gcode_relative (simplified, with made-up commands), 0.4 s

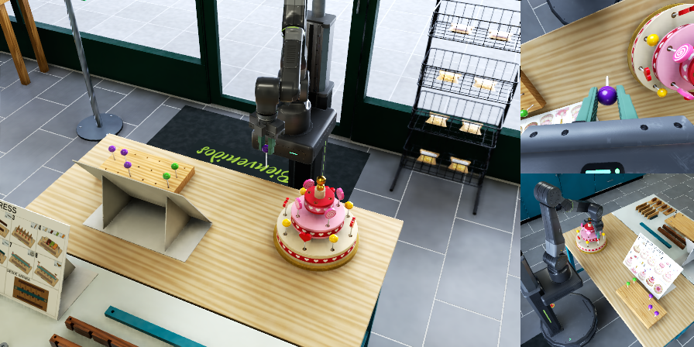R 415 56 282, 0 -1 -100, 23 97 -1, 27. Base. Camera 1646 633 1346, -68 -33 -65, -43 90 -1

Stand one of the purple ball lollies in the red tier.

G91 G1 X6.7 Y95.5 Z19.1 A0.2 B-0.2 C6.1 S0.3
